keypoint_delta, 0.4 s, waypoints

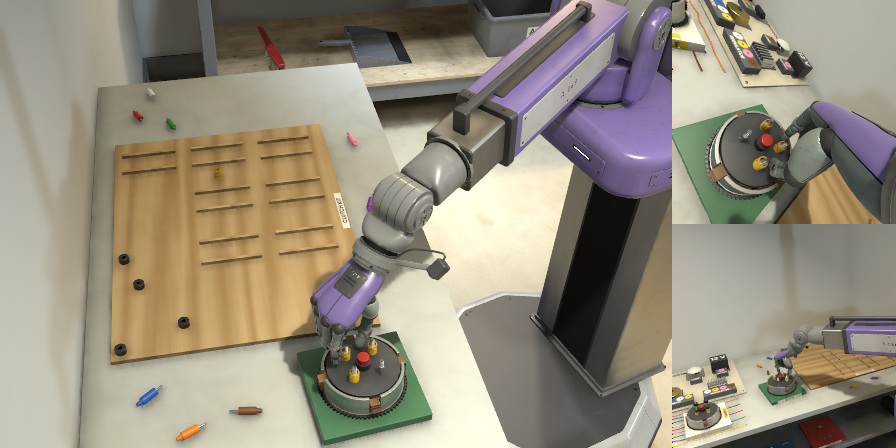R 19 913 751, 0 100 0, -74 0 -67, 13, tips 15 26 122, 16 72 123, 7 35 84, -9 31 78, -18 32 69. Base. Camera 1847, 0 67 74, 100 0 0

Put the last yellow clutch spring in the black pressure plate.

R500490500496500496503500502t500500500i500498500m500501502r500500500l500501502 B500500500
